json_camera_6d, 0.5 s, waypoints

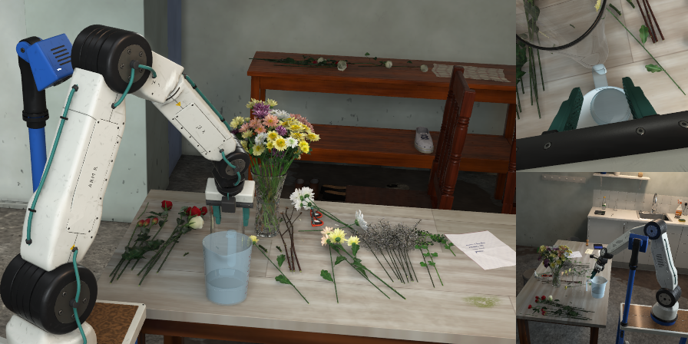R -63 115 1932, 2 68 74, 99 7 -8, 56. Camera 1000, 3 -93 -37
{"arm": {"position": [-0.063, 0.115, 1.932], "rotation": [0.104, -0.733, 0.672, 0.994, 0.066, -0.082], "gripper": 0.056}}

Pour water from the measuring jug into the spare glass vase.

{"arm": {"position": [-0.066, 0.164, 1.991], "rotation": [0.097, -0.734, 0.673, 0.995, 0.063, -0.074], "gripper": 0.056}}
